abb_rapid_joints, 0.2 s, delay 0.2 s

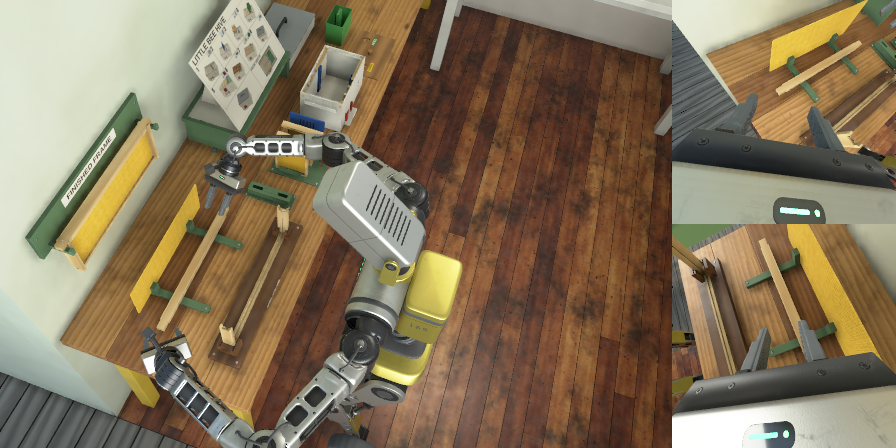R joints 77 31 -77 53 -66 69 -66, 609 -138 189, 12 65 -75, 98 -18 0, 40. L joints 91 73 -98 95 -65 41 -35, 539 303 239, 53 -52 -67, -70 -71 0, 70. Torso joints 440. Base. Camera 1 744 1781, 13 -51 -85, -94 -34 6
T_ROB_R: MoveAbsJ [77.0,30.8,-76.7,53.0,-65.8,68.8,-66.4], vmax, fine, tool0;
T_ROB_R: g_MoveTo 39.5;
T_ROB_L: MoveAbsJ [91.4,72.8,-98.0,95.1,-65.0,40.6,-35.0], vmax, fine, tool0;
T_ROB_L: g_MoveTo 70.2;
Set_torso [440.0];
Set_base [0.0,0.0,0.0];

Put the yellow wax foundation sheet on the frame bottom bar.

T_ROB_R: MoveAbsJ [77.1,30.8,-76.8,53.4,-65.9,68.7,-66.0], vmax, fine, tool0;
T_ROB_L: MoveAbsJ [91.3,73.2,-97.9,95.3,-64.9,40.7,-35.2], vmax, fine, tool0;
Set_base [47.0,2.1,5.3];
